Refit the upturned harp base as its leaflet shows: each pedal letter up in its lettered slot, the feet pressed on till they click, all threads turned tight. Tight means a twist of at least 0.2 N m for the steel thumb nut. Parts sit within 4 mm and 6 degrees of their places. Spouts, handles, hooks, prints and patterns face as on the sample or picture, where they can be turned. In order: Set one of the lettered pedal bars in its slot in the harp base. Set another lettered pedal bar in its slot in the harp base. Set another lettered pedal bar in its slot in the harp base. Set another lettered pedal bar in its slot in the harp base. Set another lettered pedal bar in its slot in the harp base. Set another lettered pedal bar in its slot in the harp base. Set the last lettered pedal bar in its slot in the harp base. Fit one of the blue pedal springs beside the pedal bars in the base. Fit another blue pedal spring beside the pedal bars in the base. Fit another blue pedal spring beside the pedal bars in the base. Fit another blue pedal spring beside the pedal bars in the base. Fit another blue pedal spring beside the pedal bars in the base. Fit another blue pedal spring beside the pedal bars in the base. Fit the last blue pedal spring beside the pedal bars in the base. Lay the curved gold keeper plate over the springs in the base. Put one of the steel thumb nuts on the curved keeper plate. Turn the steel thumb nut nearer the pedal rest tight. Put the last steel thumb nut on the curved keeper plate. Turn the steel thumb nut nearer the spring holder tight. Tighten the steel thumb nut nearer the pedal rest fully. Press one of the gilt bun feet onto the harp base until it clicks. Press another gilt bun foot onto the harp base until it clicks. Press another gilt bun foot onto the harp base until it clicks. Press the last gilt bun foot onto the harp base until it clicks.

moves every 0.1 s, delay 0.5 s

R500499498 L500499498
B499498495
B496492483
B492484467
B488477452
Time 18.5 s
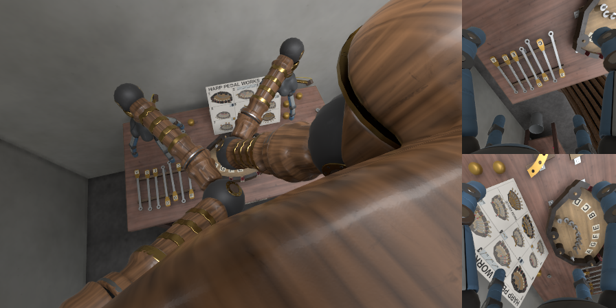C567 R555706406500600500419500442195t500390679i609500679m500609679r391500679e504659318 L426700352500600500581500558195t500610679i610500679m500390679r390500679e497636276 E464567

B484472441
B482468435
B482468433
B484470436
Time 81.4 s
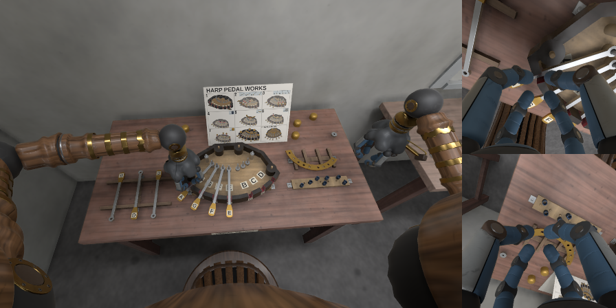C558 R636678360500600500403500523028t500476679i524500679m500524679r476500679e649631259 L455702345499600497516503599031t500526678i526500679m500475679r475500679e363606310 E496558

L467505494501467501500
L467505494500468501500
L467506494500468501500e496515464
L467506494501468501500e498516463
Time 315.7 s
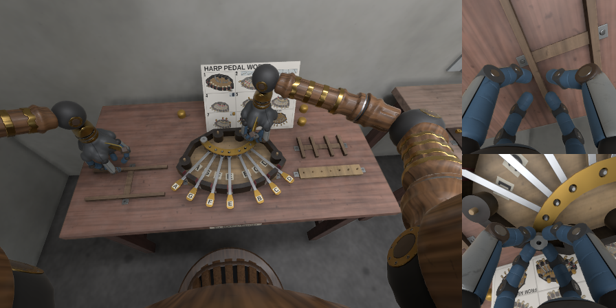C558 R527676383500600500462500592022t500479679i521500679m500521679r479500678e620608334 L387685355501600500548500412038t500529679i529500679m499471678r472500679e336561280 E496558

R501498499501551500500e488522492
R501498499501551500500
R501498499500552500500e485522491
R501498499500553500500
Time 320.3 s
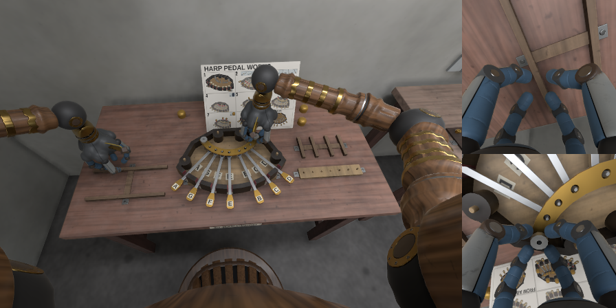C558 R527676383500600500444500583033t500474679i526500679m500526679r474500679e620607335 L387685355501600500548500412038t500529679i529500679m499471678r472500679e336561280 E496558

R501499499500452501500e499483506
R501499498500452501500
R501499499501451500500
R501500499501451500500e496485507
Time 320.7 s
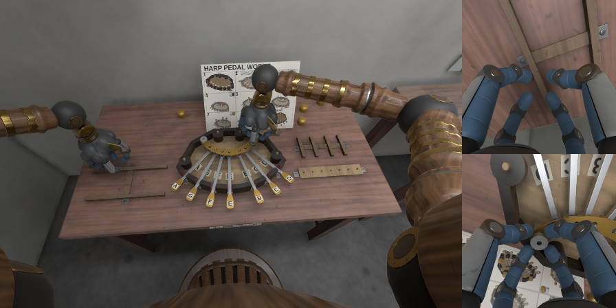C558 R527676383500600500402500522033t500474679i526500679m500526679r474500679e621598338 L387685355501600500548500412038t500529679i529500679m499471678r472500679e336560280 E496558

R501499499500451500500
R501499499500451500500
R501499499500451500500e497487505
R501499499500452500500
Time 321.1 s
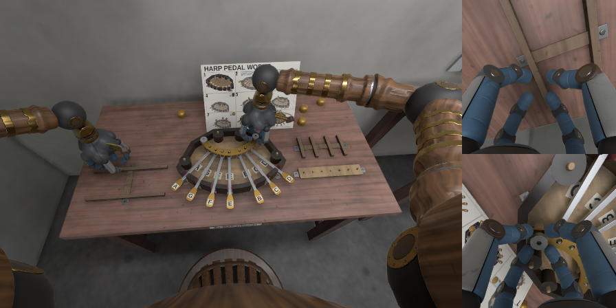C558 R528676383500600500413500450033t500474679i526500679m500526679r474500679e622591340 L387685355501600500548500412038t500529679i529500679m499471678r472500679e336561280 E496558

R502500499500452500500
R501499499500453501500e498489503
R501499499500458501500
R501499499500466500500
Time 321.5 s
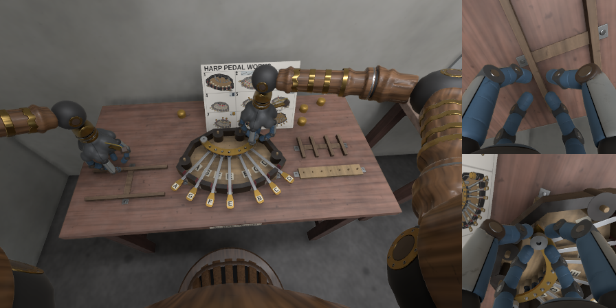C558 R527676383500600500471500404033t500474679i526500679m500526679r474500679e621584342 L387685355501600500548500412038t500529679i529500679m499471678r472500679e336560280 E496558

R501500499500478500500
R501499499500490500500
hold
hold
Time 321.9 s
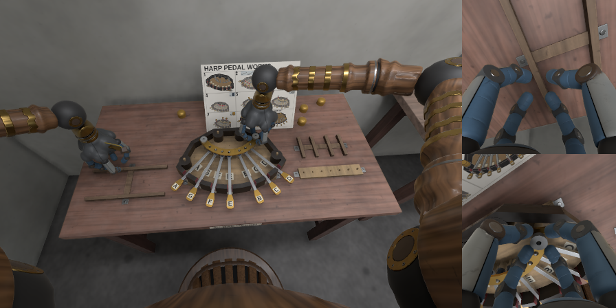C558 R527676383500600500541500409033t500474679i526500679m500526679r474500679e621579344 L387685355501600500548500412038t500529679i529500679m499471678r472500679e336561280 E496558

R501500499t500506500i495500500m500494500r505500500
hold
Rt500506500i494500500m500494500r505500500
Rt500502499i498500499m500498499r501500499
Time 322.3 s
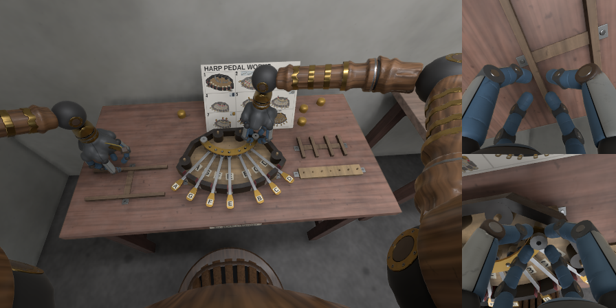C558 R528676383500600500564500424033t500474679i526500679m500526679r474500679e620576345 L387685355501600500548500412038t500529679i529500679m499471678r472500679e336561280 E496558

Rt500505497i494500496m500493496r506500497
Rt500509495i488500493m500488493r511500494
Rt500511494i485500492m500485492r514500493
Ri486500493
R501499499500506500500e499499501
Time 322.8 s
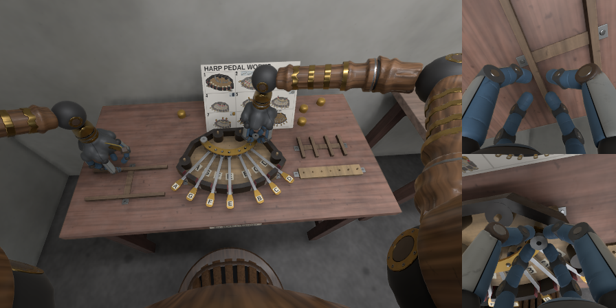C558 R527676383500600500564500423026t500478680i523500680m500523680r477500679e620577345 L387685355501600500548500412038t500529679i529500679m499471678r472500679e336561280 E496558

R501498499500517500500
R501498499500529500500m499486493r513498494
R501499499500540500500
R501499499501547500500e502511497
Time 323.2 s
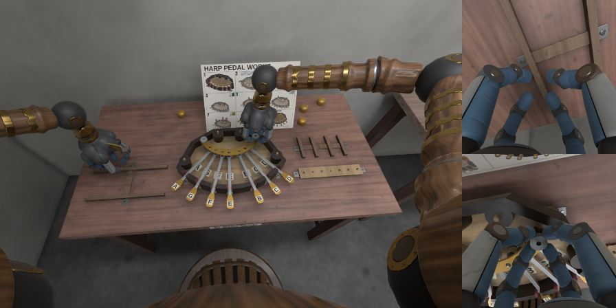C558 R527676383500600500564500423023t500479679i521500678m500521679r478500678e620577344 L387685355501600500548500412038t500529679i529500679m499471678r472500679e336561280 E496558

R501498499501549500500
R501498499500549500500e499513498
R501499499500549500500i487502493m497486493r512498493
R501499499500549500500e500513497
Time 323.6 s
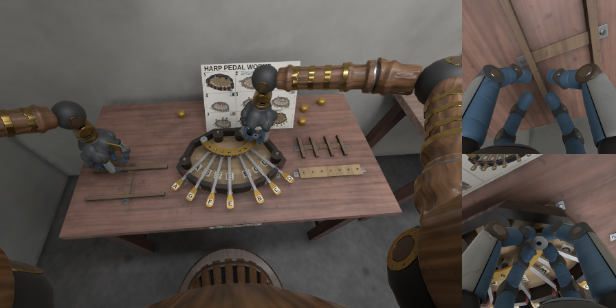C558 R528676383500600499536499407023t500479679i521499678m501521679r479501678e621578344 L387685355501600500548500412038t500529679i529500679m499471678r472500679e336560280 E496558

R501498499500549500500
R501498499500548500500
R501498499500548500500e500514496
R501498499500549500500
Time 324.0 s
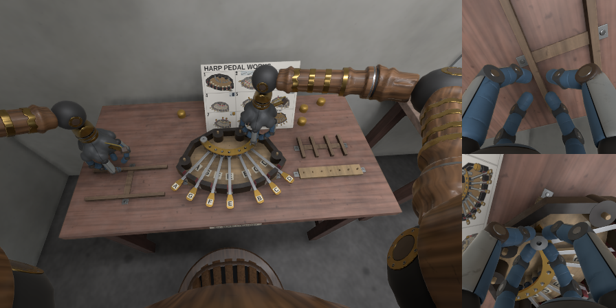C558 R527676383500600500464500407023t500479679i521499678m501521679r479501678e621583343 L387685355501600500548500412038t500529679i529500679m499471678r472500679e336560280 E496558

R501498499500549500500
R501498499500549500500e498516496
R501498499500549500500
R501498499500549500500
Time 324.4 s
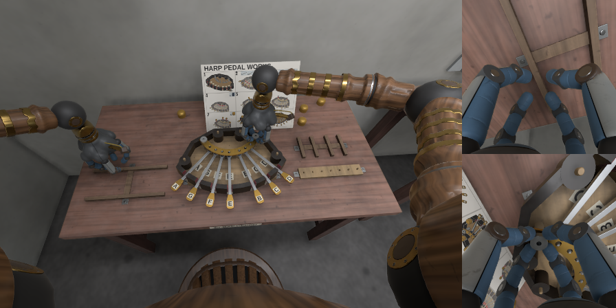C558 R527676383500600500410500456023t500479679i521500678m500521679r479500678e622590340 L387685355501600500548500412038t500529679i529500679m499471678r472500679e336560280 E496558

R501498499500548500500e496517495
R501498499500548500500
R501498499500549500500e495518494
R501498499500549500500i487502493r513497493
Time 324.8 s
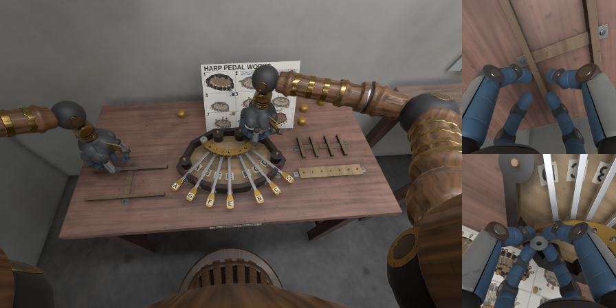C558 R527676383500600500404500529023t500479679i521500678m500521679r479500678e622597338 L387685355501600500548500412038t500529679i529500679m499471678r472500679e336560280 E496558

R501498499500549500500e493520494
R501498499500549500500
R501498498500550500500e491521493
R501498499500551500500
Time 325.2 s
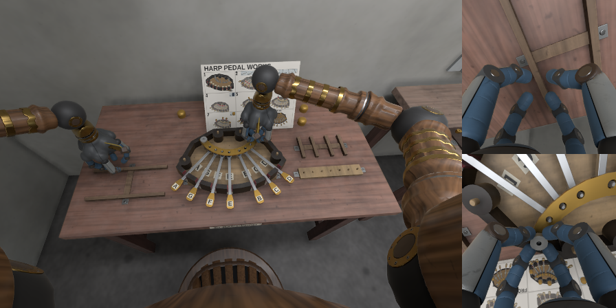C558 R527676383500600500449500586023t500479679i521500678m500521679r479500678e621605335 L387685355501600500548500412038t500529679i529500679m499471678r472500679e336560280 E496558

R501498499500551500500e489522492
R501498498500551500500
R501498498500551499500e486522491
R501498499500551499500
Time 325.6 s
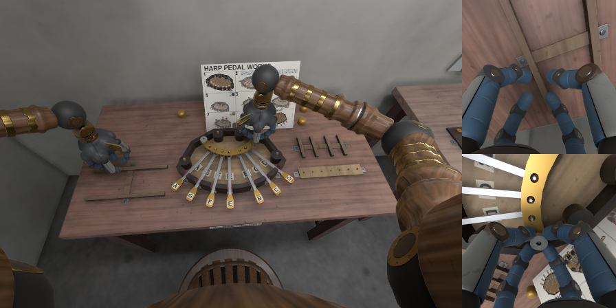C558 R527676383500600500521500598023t500479679i521500678m500521679r479500678e618614332 L387685355501600500548500412038t500529679i529500679m499471678r472500679e336560280 E496558

R501498499500552500500e484523490
R501498499501548500500
R501498499501538499500e487515494
R501498499500525500500
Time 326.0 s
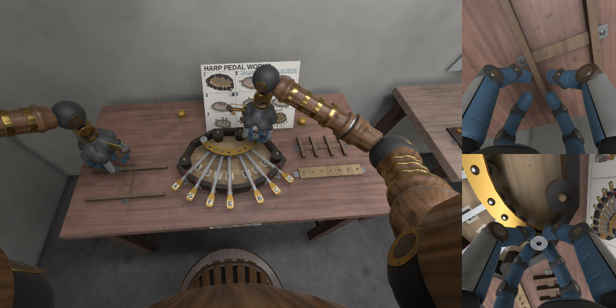C558 R528676383499600500584501554023t500479679i521500678m500521679r479500678e614625327 L387685355501600500548500412038t500529679i529500679m499471678r472500679e336560280 E496558

R501498499500511500500
hold
hold
Rt500508496i490501495m499489494r510499495
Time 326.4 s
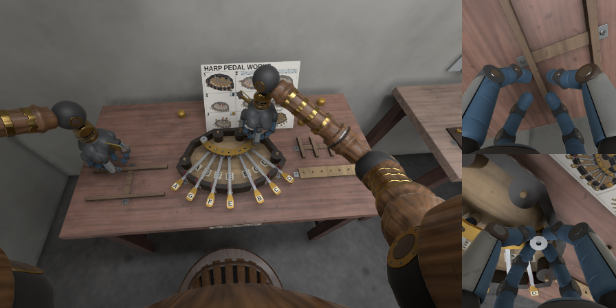C558 R528676383499600500599501484023t500479679i521500678m500521679r479500678e608635322 L387685355501600500548500412038t500529679i529500679m499471678r472500679e336560280 E496558

Rt500503498i496500498m500496498r504499498
Rt500499500i501500500m500501500r499500500
Rt500499500i501500500m500501500r499500500
Rt500499500i502500500m500502500r499500500
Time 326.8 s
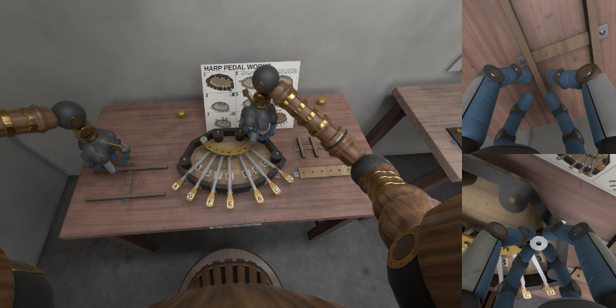C558 R528677383500600500595500468023t500479679i521500678m500521679r479500678e605638321 L387685355501600500548500412038t500529679i529500679m499471678r472500679e336560280 E496558

Rt500498499i502500499m500502499r498500499
Rt500497499i503500499m500502499r498500499
Rt500498500i501500500m500502500
R501499499500499500500i501500501m500502501r499500501
R501499499500490500500i501500501r499500501
R501500499500478500500m500501500e508488507
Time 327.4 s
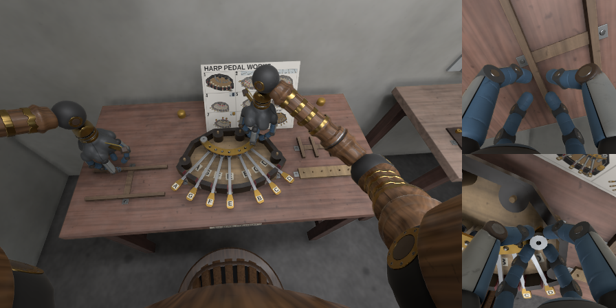C558 R528676383500600500595500469028t500476679i523500679m500523679r476500679e605638321 L387685355501600500548500412038t500529679i529500679m499471678r472500679e336561280 E496558

R501500499500464500500
R501499499500452500500e515477513
R501499498500448501500
R501498499500449501500e514474512
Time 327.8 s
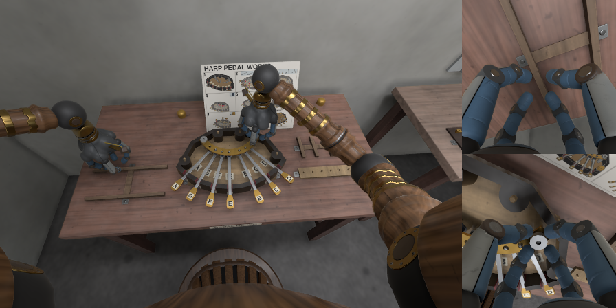C558 R528676383500600500596500471032t500474679i525500679m500525679r474500678e605638321 L387685355501600500548500412038t500529679i529500679m499471678r472500679e336561280 E496558

R501499499500449501500
R502499499500449500500e511474512
R501499499500449500500
R501498500500449501500e508476511
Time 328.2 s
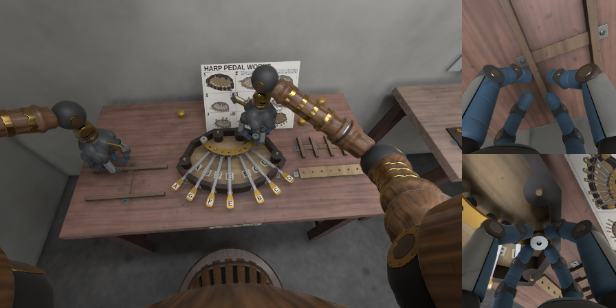C558 R527676383500600500595500530032t500474679i526500679m500526679r474500679e610631325 L387685355501600500548500412038t500529679i529500679m499471678r472500679e336560280 E496558

R501499499500450501500
R501499499500451500500e505477510
R501499499500451500500
R501499499500451500500
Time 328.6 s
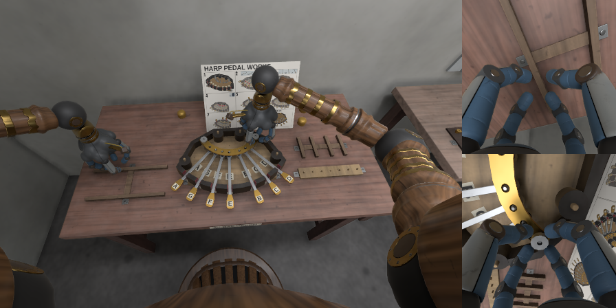C558 R528676383500600501547499588033t500474679i526500679m500526679r474500679e616620329 L387685355501600500548500412038t500529679i529500679m499471678r472500679e336561280 E496558

R501500499500451500500e502480509
R501499499500451500500
R502499499500452500500
R501499499500452500500e501481507
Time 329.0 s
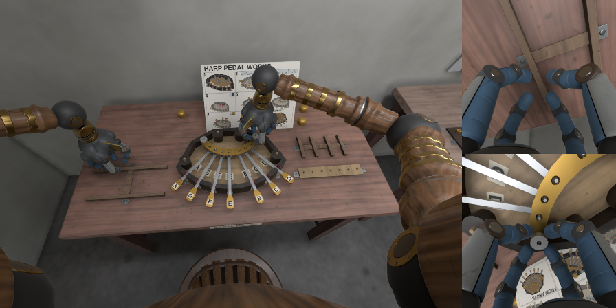C558 R527676383500600500472500596033t500474679i526500679m500526679r474500679e620610334 L387685355501600500548500412038t500529679i529500679m499471678r472500679e336561280 E496558

R501499499500451500500
R501498499500451500500
R501499499500451500500e499484506
R501499500500452500500
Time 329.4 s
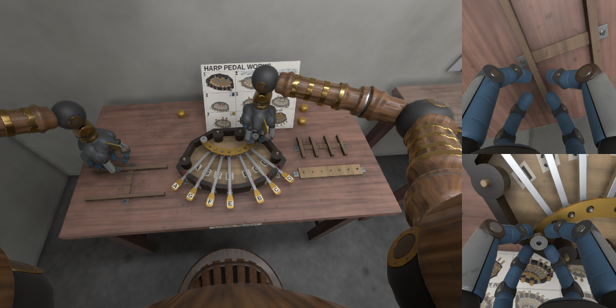C558 R527676383500600500414500552033t500474679i526500679m500526679r474500679e621601337 L387685355501600500548500412038t500529679i529500679m499471678r472500679e336560280 E496558

R501499499500452500500e498484506
R501499499500451500500
R501499499500451500500
R501500499500451500500e497487505
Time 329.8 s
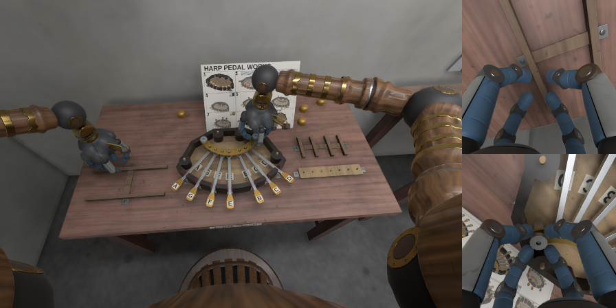C558 R527676383500600500402500480033t500474679i526500679m500526679r474500679e622593340 L387685355501600500548500412038t500529679i529500679m499471678r472500679e336560280 E496558

R501499499500451500500
R501499499500452501500
R501499499500453501500e497488504
R501499499500453500500
